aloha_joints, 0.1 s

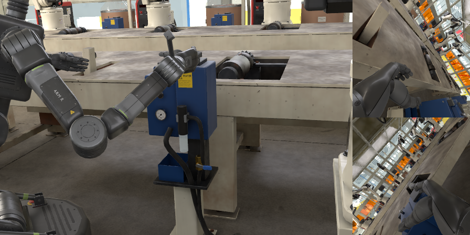R joints 42 41 -4 104 -77 41 -137, 606 -204 867, 10 99 4, 99 -10 3, 96, tips 15 -12 123, 21 106 124, 4 106 125, -13 107 122, -28 104 102. L joints -12 23 59 130 91 -56 60, 401 414 785, 65 -75 -10, -71 -66 25, 64, tips 15 -7 124, 21 -86 126, 4 -86 125, -12 -86 122, -27 -89 109. Torso joints 81. Camera 10 -1441 1059, 40 87 -30, 90 -44 -5
[-0.218, 0.400, 1.035, 2.271, 1.589, -0.979, 1.051, 0.67, 0.015, -0.007, 0.124, 0.021, -0.086, 0.126, 0.004, -0.086, 0.125, -0.012, -0.086, 0.122, -0.027, -0.089, 0.109, 0.726, 0.715, -0.065, 1.818, -1.344, 0.722, -2.390, 1.00, 0.015, -0.012, 0.123, 0.021, 0.106, 0.124, 0.004, 0.106, 0.125, -0.013, 0.107, 0.122, -0.028, 0.104, 0.102, 0.081]

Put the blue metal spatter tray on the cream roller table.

[-0.208, 0.417, 0.970, 2.261, 1.569, -0.983, 0.883, 0.60, 0.015, -0.008, 0.124, 0.021, -0.087, 0.126, 0.003, -0.086, 0.125, -0.012, -0.081, 0.122, -0.027, -0.084, 0.109, 0.725, 0.715, -0.065, 1.818, -1.344, 0.723, -2.391, 1.00, 0.015, -0.012, 0.123, 0.021, 0.106, 0.124, 0.004, 0.106, 0.125, -0.013, 0.107, 0.122, -0.028, 0.104, 0.102, 0.081]
